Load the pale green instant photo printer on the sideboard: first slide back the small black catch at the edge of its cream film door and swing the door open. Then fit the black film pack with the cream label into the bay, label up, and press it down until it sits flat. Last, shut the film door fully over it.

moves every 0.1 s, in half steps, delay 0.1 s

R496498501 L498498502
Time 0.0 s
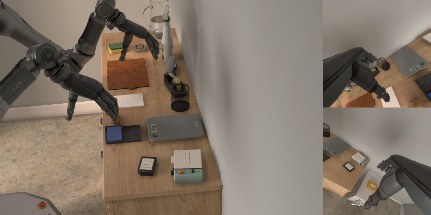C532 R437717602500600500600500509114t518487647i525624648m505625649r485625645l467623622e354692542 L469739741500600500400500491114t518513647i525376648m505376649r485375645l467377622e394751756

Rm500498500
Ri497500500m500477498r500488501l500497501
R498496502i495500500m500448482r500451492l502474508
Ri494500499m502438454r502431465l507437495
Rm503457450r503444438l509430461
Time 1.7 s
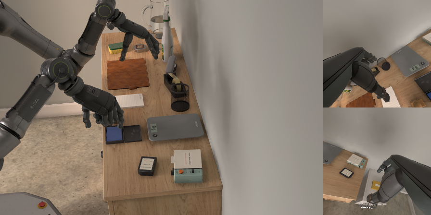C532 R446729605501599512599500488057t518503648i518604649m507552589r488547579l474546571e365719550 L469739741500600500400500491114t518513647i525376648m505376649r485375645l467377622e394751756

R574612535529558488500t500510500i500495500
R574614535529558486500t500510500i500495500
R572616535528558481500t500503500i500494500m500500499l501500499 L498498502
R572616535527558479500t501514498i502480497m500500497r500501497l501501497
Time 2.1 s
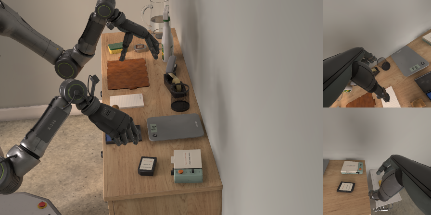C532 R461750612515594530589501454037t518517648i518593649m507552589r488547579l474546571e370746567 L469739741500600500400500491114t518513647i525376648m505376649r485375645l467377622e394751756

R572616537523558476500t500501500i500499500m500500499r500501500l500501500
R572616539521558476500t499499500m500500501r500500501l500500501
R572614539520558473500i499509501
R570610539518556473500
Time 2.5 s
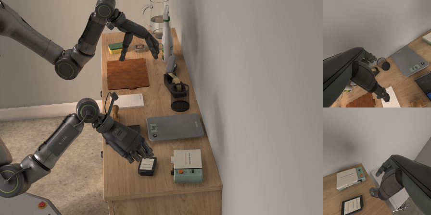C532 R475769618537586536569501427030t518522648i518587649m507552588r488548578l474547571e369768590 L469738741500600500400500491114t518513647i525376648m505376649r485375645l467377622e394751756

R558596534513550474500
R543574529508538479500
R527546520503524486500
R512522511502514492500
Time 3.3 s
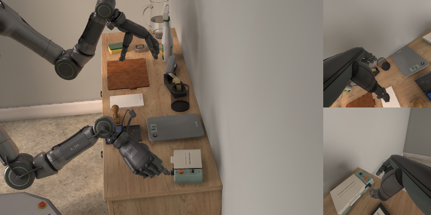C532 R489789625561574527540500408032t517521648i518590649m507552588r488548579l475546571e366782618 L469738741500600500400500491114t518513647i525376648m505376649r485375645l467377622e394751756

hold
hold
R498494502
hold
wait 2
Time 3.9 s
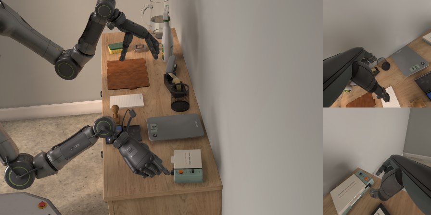C532 R489788625561574527540500408032t517521648i518590649m507552588r488548579l475546571e367782618 L469739741500600500400500491114t518513647i525376648m505376649r485375645l467377622e394751756

R502502500
R506510501
R516524501
R524536503
R530540504
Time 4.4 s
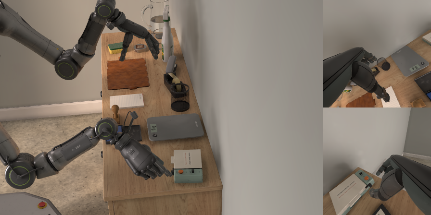C532 R491791625561574527540500408032t517521648i518590649m507552588r488548579l475546571e367782619 L469738741500600500400500491114t518513647i525376648m505376649r485375645l467377622e394751756

R530536504
R524528505
R518520504
R511514504
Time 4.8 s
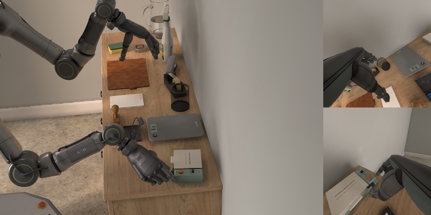C532 R496798625561574527540500408032t517521648i518590649m507552588r488548579l475546571e369781621 L469739741500600500400500491114t518513647i525376648m505376649r485375645l467377622e394751756

R509506504
hold
R502498502
hold
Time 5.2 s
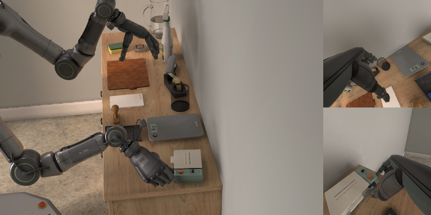C532 R498799625561574527540500408032t517521648i518590649m507552588r488548579l475546571e371781622 L469739741500600500400500491114t518513647i525376648m505376649r485375645l467377622e394751756

hold
Rt501504500i500497500
Rt501508500i500493500
Rt500510500i499490500
Rt500512500i500489500
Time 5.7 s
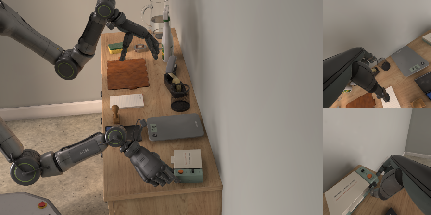C532 R498799625561574527540500408026t518525648i518585649m507552588r488548579l475546571e371781622 L469739741500600500400500491114t518513647i525376648m505376649r485375645l467377622e394751756

Rt500511500
Rt501502499i500497499
Rt502514496i502483495m500500498r500500498l500500498
Rt504529490i505468489m500500496r500500496l501500497
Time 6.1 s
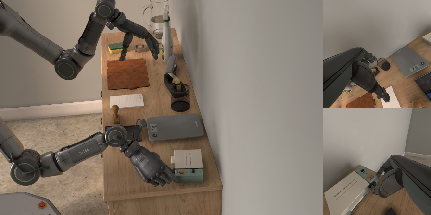C532 R498799625561574527540500408019t517529648i518582650m507552588r488548579l475546571e371781622 L469739741500600500400500491114t518513647i525376648m505376649r485375645l467377622e394751756

Rt505540484i507460483
Rt504530489i505469488m500500496r500500496l501501497
Rt502526491m500500496l501501497
Rt503525492i505474490m500500496r500500497l501501497
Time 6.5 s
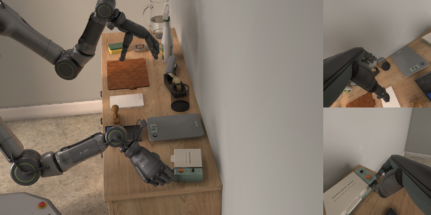C532 R498799625561574527540500408008t518538646i518574648m508552583r488548574l475547567e371781622 L469739741500600500400500491114t518513647i525376648m505376649r485375645l467377622e394751756

Rt502517495i503481494m500500496r500501497l500500497
Rt502516495i502481494m500500496r500501497l500500497
Rt502520493i502477491m500500496r500501497
Rt503513496i503484494m500500497r499501497l500501497
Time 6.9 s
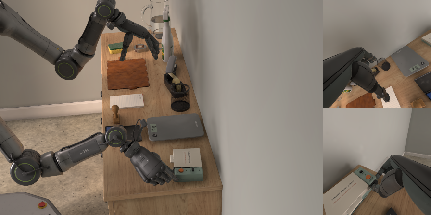C532 R498799625561574527540500408008t517538647i518574649m508552578r489548570l475548563e371781622 L469739741500600500400500491114t518513647i525376648m505376649r485375645l467377622e394751756

Rt502509498i502489497l500501499
Rt501503499i501496499m500500501r500500501l500500501
Rt500501500i499500500m500500502
Rt500500499i500501500
Rt501500500
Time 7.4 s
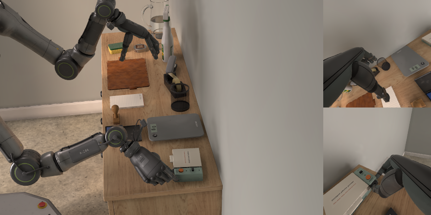C532 R498799625561574527540500408010t516536647i518576649m508552577r488549569l474548563e371781622 L469739741500600500400500491114t518513647i525376648m505376649r485375645l467377622e394751756

Rt501499500i500501500
Rt501497500i500502500
Rt501497500i500503500
Rt501497500i500502500
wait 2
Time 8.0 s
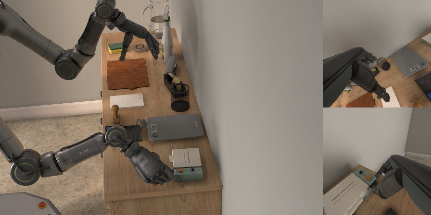C532 R498799625561574527540500408016t516532647i518579649m508552577r488549569l474548563e371781622 L469739741500600500400500491114t518513647i525376648m505376649r485375645l467377622e394751756

R496496501498498500500
R490492500t502499500
R480484500496494501500
R469476500492490500500t501500500
R464474505485484503500m500500502r500499502l500499502
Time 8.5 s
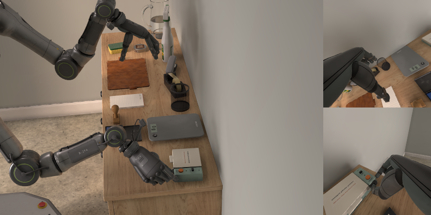C532 R497799625561575527541499409017t517531646i518579649m508552577r488549569l474548563e370781621 L469739741500600500400500491114t518513647i525376648m505376649r485375645l467377622e394751756

R467476510478476506500t500500501i500501500m500500506r500498503l501499505
R481480523468466506500t500499501m500500504r500498504
R494486531462458507500i499501500m500500503r500500502l500500504
R502492539456452505500m500500503r500500502l500500502
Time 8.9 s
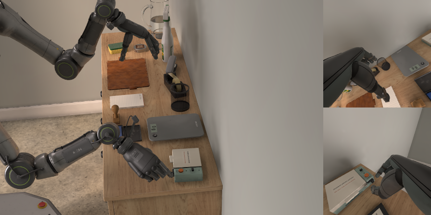C532 R492795626556579525552490415017t517531647i518581649m508552582r489547573l475547567e366782620 L468738741500600500400500491114t518513647i525376648m505376649r485375645l467377622e394751756

R508492542453452503500i500501500r500500502l500500502
R507494544451452498500m500500503r500500503
R505496544452454494500m500500503l501500502
R503496544455456491500r500500502
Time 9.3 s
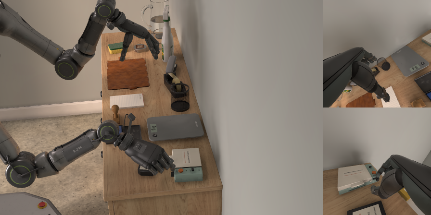C532 R492794633548586517573472438018t517530647i518582649m508551585r489547576l474547570e366783622 L469739741500600500400500491114t518513647i525376648m505376649r485375645l467377622e394751756

R503498544456458487500m499501502r500501502
R503498544457460481500
R504500542460462478500
R502500541464464476500t500499500m500500501
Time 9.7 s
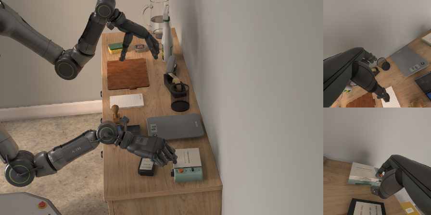C532 R494794639550586506583454468019t517530647i518582649m507552587r489548578l475547571e364785626 L469738741500600500400500491114t518513647i525376648m505376649r485375645l467377622e394751756

R501500537468466475500
R500498531476474477500
R500498522485482483500
R499498514492490490500
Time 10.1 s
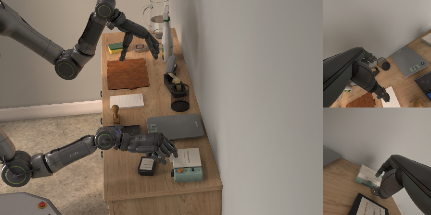C532 R495794645561579500579439495020t517530647i518582649m507552588r489548579l475547571e360787629 L469739741500600500400500491114t518513647i525376648m505376649r485375645l467377622e394751756

R497498505497494495500
R498498502
hold
hold
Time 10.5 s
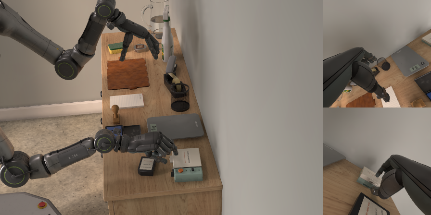C532 R495794647564577500577436501020t517530647i518582649m507552588r489548579l475547571e358788629 L469739741500600500400500491114t518513647i525376648m505376649r485375645l467377622e394751756

hold
hold
R497498504
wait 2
R504500503
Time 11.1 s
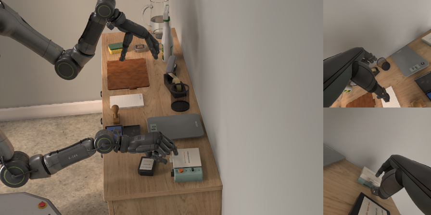C532 R495795647564577501577436501020t517530647i518582649m507552588r489548579l475547571e358788629 L469739741500600500400500491114t518513647i525376648m505376649r485375645l467377622e394751756

R510500502
R518500504500498500500
R520498502
R518488502
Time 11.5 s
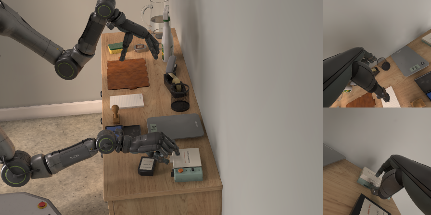C532 R497795647564577501577436501020t517530647i518582649m507552588r489548579l475547571e360787629 L469739741500600500400500491114t518513647i525376648m505376649r485375645l467377622e394751756

R514472503
R508454502
R508436502
R514420501501500496500t501501501
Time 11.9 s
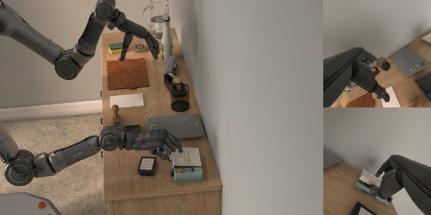C532 R500791647564577501577436501020t517529648i518582649m507552588r489548579l475547571e363786628 L469739741500600500400500491114t518513647i525376648m505376649r485375645l467377622e394751756

R522410502500500492500
R534408503501500486500
R544410503500500480500
R558418504499500475500t501502500
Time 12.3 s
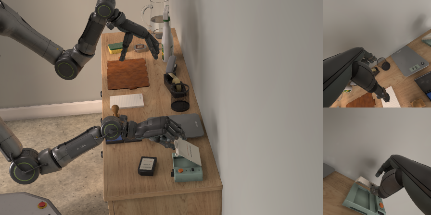C532 R504776647568573502573432501020t518529649i518582649m507552588r489548579l475547571e369783626 L469738741500600500400500491114t518513647i525376648m505376649r485375645l467377622e394751756

R569430504500500471500
R575444503500500471500t500501499
R575458503501500474500t500500499
R567472503500500478500
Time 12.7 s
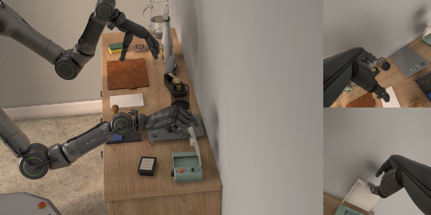C532 R517765647578562501562422501019t518530648i518582649m507552588r489548579l475547571e378778626 L469739741500600500400500491114t518513647i525376648m505376649r485375645l467377622e394751756

R556484503500500482500
R538490504500500488500
R524494505500500492500
hold
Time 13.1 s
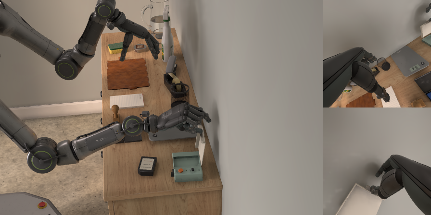C532 R526762647584554502554416501019t518530648i518582649m507552588r489548579l475547571e385773628 L469739741500600500400500491114t518513647i525376648m505376649r485375645l467377622e394751756

hold
hold
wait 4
R496494499
hold
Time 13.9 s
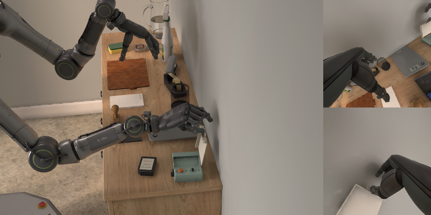C532 R527762648585553502553415501019t518530648i518582649m507552588r489548579l475547571e386772629 L469739741500600500400500491114t518513647i525376648m505376649r485375645l467377622e394751756

hold
R498496502
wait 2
R487492502t500495500i500504500
R475486501500502502500t500491500i500508500
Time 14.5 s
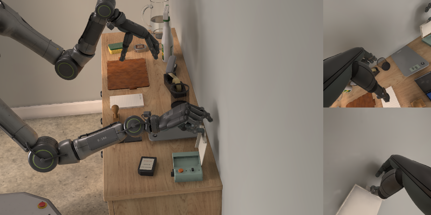C532 R527762647585553502553415501019t518530648i518583649m507552588r489548579l475547571e386772628 L469739741500600500400500491114t518513647i525376648m505376649r485375645l467377622e394751756

R447482499498504508500t500489500i500510500
R420482502497508516500t499490500i499509500
R399492504494512527500t500494500
R393502507492516537500
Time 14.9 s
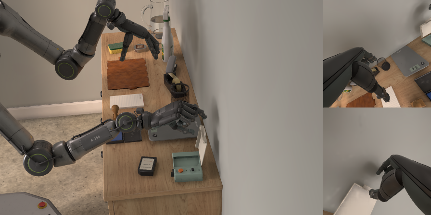C532 R518760647582558498558418500038t518517648i518594649m507552588r489548579l475547571e381775628 L469739741500600500400500491114t518513647i525376648m505376649r485375645l467377622e394751756

R402514509488520549500i500501500
R414526511486522558500
R424532511485524564500
R426538512484524568500
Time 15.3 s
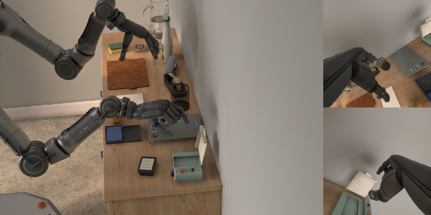C532 R502764648562577486578437497040t518516648i518596649m507552588r489548579l475547571e376780632 L468738741500600500400500491114t518513647i525376648m505376649r485375645l467377622e394751756

R426542512483524572500
R424550513483522572500
R424556511484518568500
R427564510486514560500
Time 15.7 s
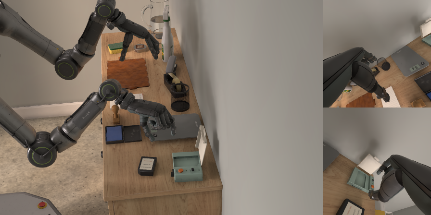C532 R488773649525593473595471490040t518516648i518596649m507552588r489548579l475547571e381777642 L469739741500600500400500491114t518513647i525376648m505376649r485375645l467377622e394751756

R435566507490512549500
R452556507493508535500
R467538503496504522500
R481520502498502512500
